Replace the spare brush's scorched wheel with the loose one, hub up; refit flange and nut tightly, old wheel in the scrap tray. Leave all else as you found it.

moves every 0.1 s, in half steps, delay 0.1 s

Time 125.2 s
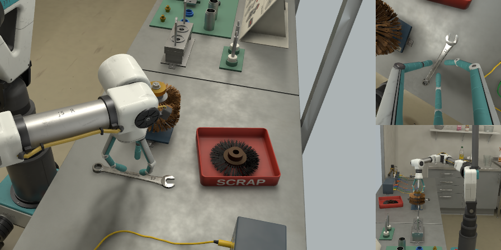C543 R482680407503598517482517403038t500475699i522513700m478513700e408604343

R496546502
R497534503
R497524503
R497514503
hold
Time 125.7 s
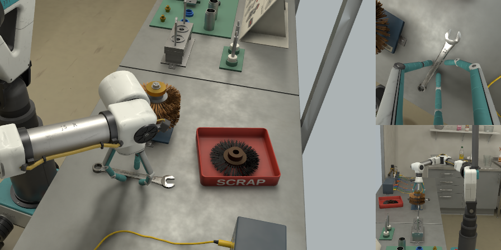C543 R482689407503598517482517403038t500475699i522513700m478513700e408607343

hold
Rt500502500i498499500m502499500
Rt500504500i496498500m504498500
Rt500504500
Rt500504500i496498500m504498500
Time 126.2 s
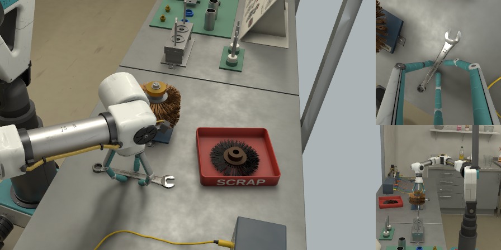C543 R482689407503599517482517403030t500479699i519510699m481510699e408608343

Rt500504500i496499500m504498500
Rt500504500i496499500m504498500
Rt500504500i497499500m503499500
Rt500499500i497499501m503499501
Ri497499501m503499501
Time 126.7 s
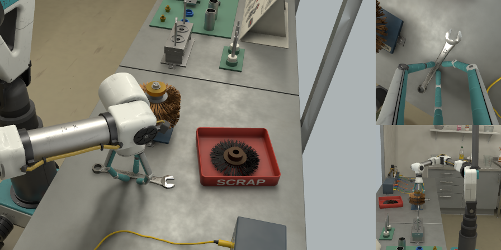C543 R482689407503598517482517403021t500483699i515508699m486508699e408608343

Ri497498500m504498500
Ri496498500m505498500
R500502503i496498500m504498500
Ri496498500m504498500
Ri496498500m504498500
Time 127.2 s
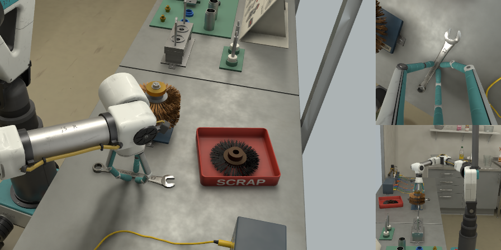C543 R482689407503598517482517403014t500481699i509505699m491505699e408608343

Ri496498500m504498500
Ri496498500m504498500
Ri496498500m504498500
Ri496498500m504497500
Rt500505499i495497498m505497498
Rt500508498i492495496m509495496
Rt500509497i490494495m510494495
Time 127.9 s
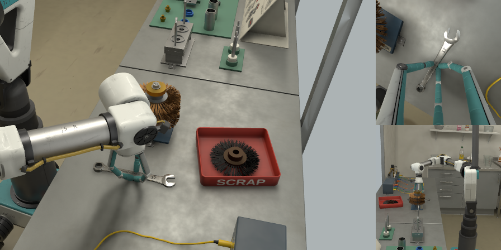C543 R482690407503598517482518403006t500482699i504502699m496502699e408608343

Rt500509497i489494495m511494495
Rt500510497i488493495m512493494
Rt500511497i487493494m514492494
Rt500512497i486492494m515492494
Rt500513496i484491493m516491493
Rt500514496i483490492m517490492
R499494502t500515495i482490491m519490491
R499482502t500516494i480489490m520489490
R499466502498490499500t500517494i479488489m521488489
R499448504500476497500t500518494i478487489m522487489
R501434506501456498500t500519494i477486488m524486488e505474504
R502422507500440500500t500520493i475485487m525485487e516472508
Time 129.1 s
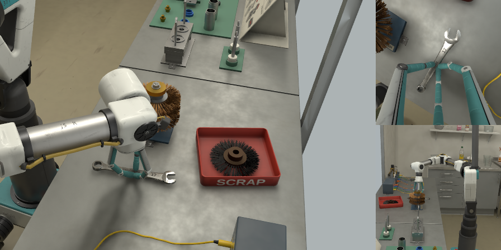C543 R482686407502598517487517402005t500483698i504503699m496502699e408607343

R505408507500426500500t500521492i474485486m526485485e524468512
R504398508500414500500t500522492i473484485m527484485e531470515
R507386511500404500500t500523491i472483484m529483484e539460522
R509378518500396500500t500524491i470483483m530483483
R516380531500390500500t500525490i469482482m531482482
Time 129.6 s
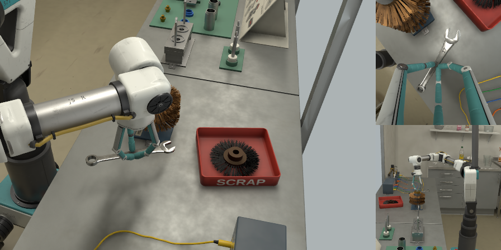C543 R482668408494598517536518408004t500483698i504503699m497502699e413600346

R526394553502390501500t500526490i468481481m532481481
R534422569502396501500
R539452579502406501500e589476565
R532478575500428500500e572484557
R522496565500454500500e553492543
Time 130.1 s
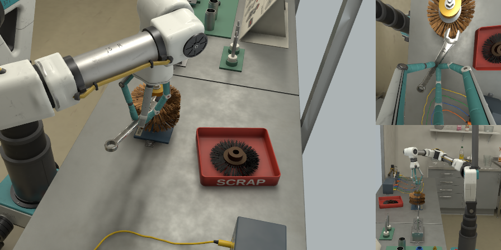C543 R488649418483598508590519461004t500483698i504503699m497502699e433591359

R510502547500476500500
hold
hold
R498498506
hold
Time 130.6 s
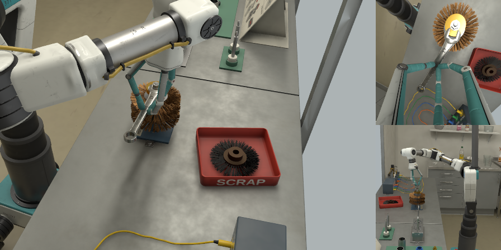C543 R490649425482598506595519475004t500483698i504503699m497502699e437591363

hold
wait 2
R499498504500498500500t500528489i466480480m534480479
R499500507i466480479
R500502513m535479479
R499500517
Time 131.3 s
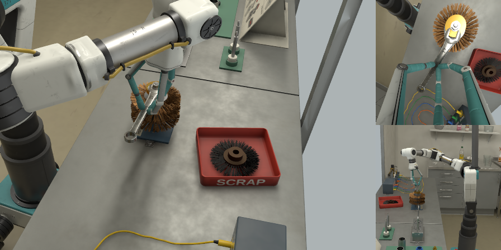C543 R490650426482598506595519476004t500483698i504503698m497502699e437591363

R499500520t500529488
R499498517
R497498513
hold
hold
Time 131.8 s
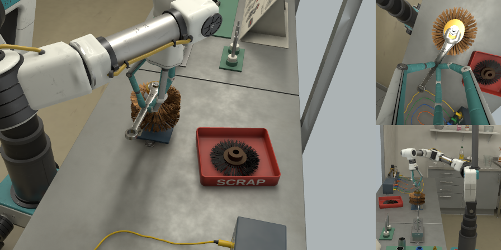C543 R490650428482598506595519476004t500483698i504503698m497502699e439591364

hold
R499498507
R500498510
R500500513
R498498512
R498498509
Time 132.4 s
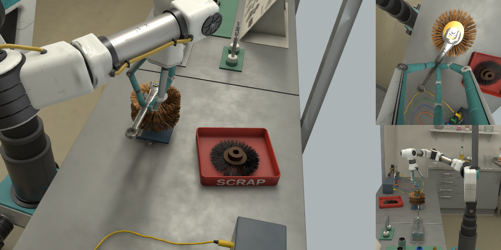C543 R490650430482598506595519476004t500483698i504503698m497502699e439591365

hold
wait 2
R498498506
R498498509
R491500511499506494500
R482498509496516489500
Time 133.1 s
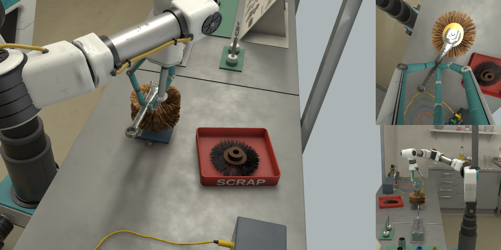C543 R490651431482598506595519476004t500483698i504503698m497502699e440591365

R474498507497524487500
R471496507496530489500
R470498509498532493500
R470498511498534499500t500528489m535479478
R469498513500536500500i465479479
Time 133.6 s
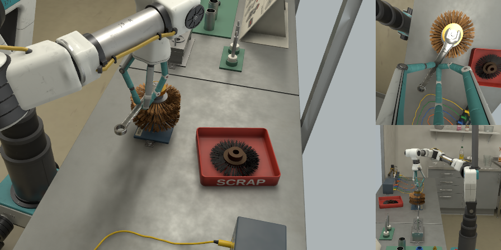C543 R486651432490599506591512459004t500484698i504504699m497503699e435590362

R466498516500538500500
R465498518500540500500
R466496519500540500500
R472496518499534502500e485488493
R477498515499524502500
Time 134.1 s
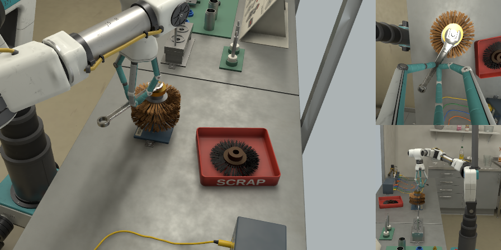C543 R480651434492599509577512437005t500485698i504504699m497504699e432590359

R484498513499514502500
hold
hold
hold
R496498505500500500500
hold
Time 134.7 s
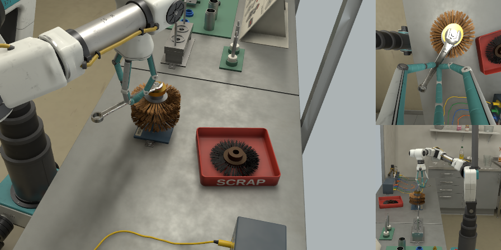C543 R478651436493599509571511430005t500485698i504505699m497504699e431588359

R493498505500502500500
R492498506500504500500
R491498508500506500500
hold
hold
hold
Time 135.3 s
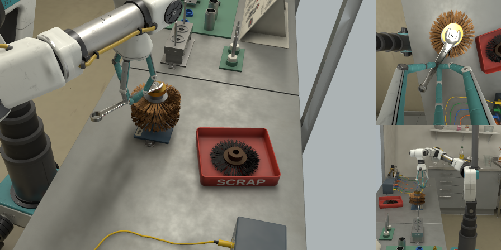C543 R478651436493599509569511428005t500485698i504505699m497505699e430588358

hold
R494498508499502502500
R491498508499504502500
hold
hold
hold
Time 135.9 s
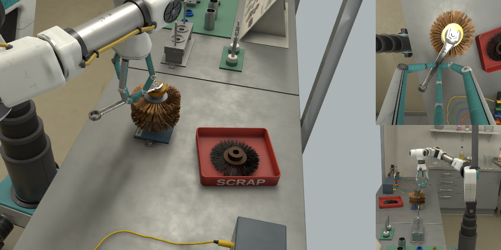C543 R477651436493599509567511426005t500485698i504505699m497505699e430587359

R495498506502500501500
hold
hold
R492498506500502500500
R491498508500504500500
R491498508500504500500
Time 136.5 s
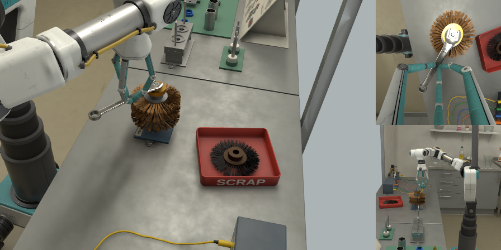C543 R477651436493599510566512426005t500485698i504505699m497505699e430588358

hold
hold
hold
R502498501499492502500
R508498496499486502500
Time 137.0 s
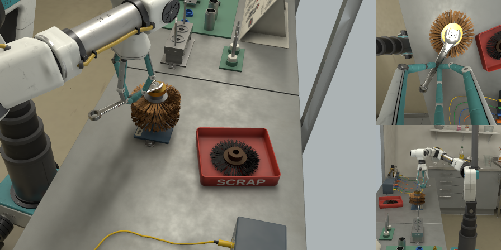C543 R477651436494599510565511425005t500486697i504505699m497505699e430587358

R508498494500486503500
R505496494
R501496493502496501500
R497496495
R497496497502500501500
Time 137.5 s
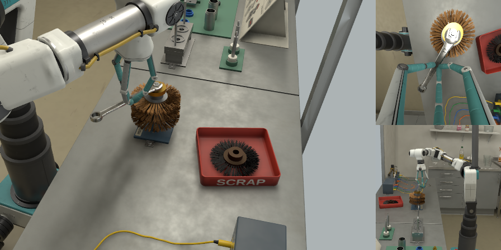C543 R478651435492599510570512429004t500485698i504504699m497504699e430588358

hold
hold
hold
R495496496502500501500
R492494488505500504500
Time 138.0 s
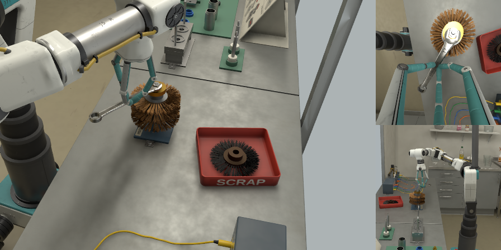C543 R478651435491599510570513429004t500485698i504504699m497504699e430589358

R486494476506500505500
R484492466506504505500
R491494448505516504500
R502500434503532503500
R512524422502550501500e439516460
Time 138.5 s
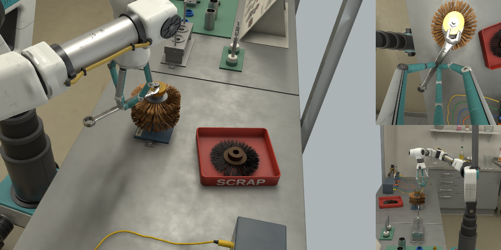C543 R476650427489598515564518425004t500485698i504504699m497504699e423592352

R516554417499564502500
R515584425499572502500
R512604438500576500500
R508612452500574500500
R506608464498568499500
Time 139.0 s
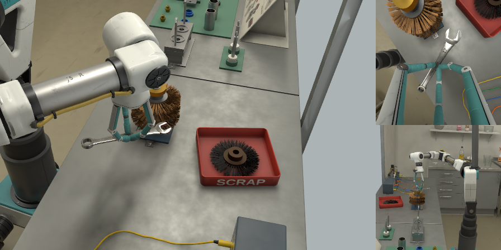C543 R479666412497598519522519404004t500485698i504504699m497504699e411599345

R503598471498560499500
R503586477498552499500e472530487
R501572483500542500500e473522488
R500562487500532500500
R501548493500520500500
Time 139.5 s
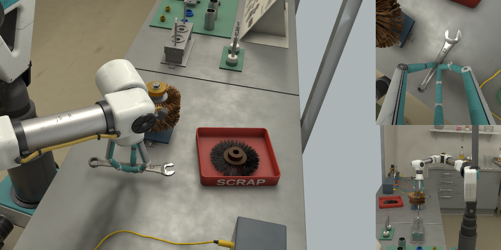C543 R481683407503598518489518402004t500485698i504504699m497504699e407604343

R500538497
hold
R497508503
hold
hold
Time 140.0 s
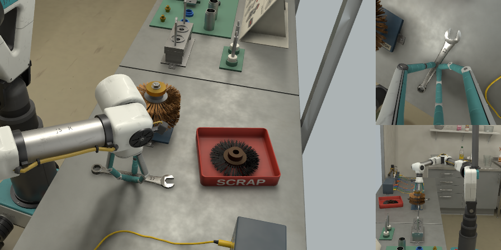C543 R481689406504598518483519403004t500485698i504504699m497504699e406607343

hold
R500498503t500526489i466479479m534478479
Rt500515494i481487488m519487488
Rt500492500i509503498m491504498
Rt500477502i530516501m470516501
Rt500474502i531518502m469518502
Rt500484501i521512502
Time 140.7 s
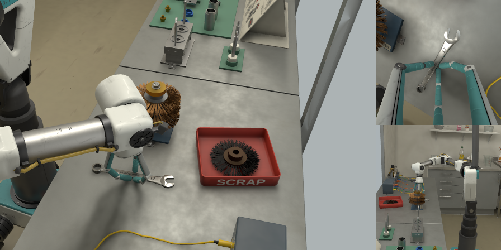C543 R481689406504598518483519403043t500467699i523513699m479512699e406607343

Rt500496500i510506501m488507501
Ri506504501m492505501
R497498500m493504501
R497486500i504503500m494504501
R497468500
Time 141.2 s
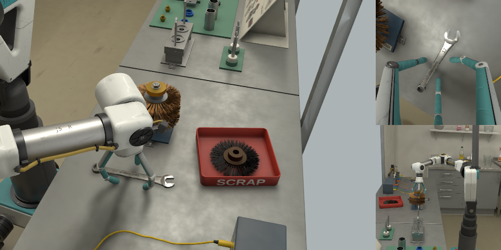C543 R481689406504598518483518403071t500458700i536521700m464520699e406607343

R497444500497500500500i499500500m499501500
R497422500492500501500i497498500m503498500
R498404499486500501500m504498500
R498392496482500503500e520446514
R497386495481500505500m502499500e521438515
